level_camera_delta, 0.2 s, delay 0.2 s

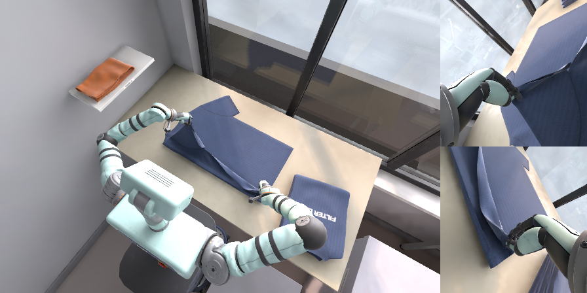R 171 1100 303, -1 99 -13, 7 13 99, 0, tips 16 37 102, 18 49 105, 8 47 105. L -205 994 646, 10 99 4, -90 11 -43, 0, tips 11 -47 99, 17 -34 100, 0 -46 105. Base. Camera 1151, -3 89 46, 100 3 0

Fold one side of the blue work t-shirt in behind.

R503507504497501500500t503530481i498475487m497487493 L519537529495494511500t507479484i499512491m503512493
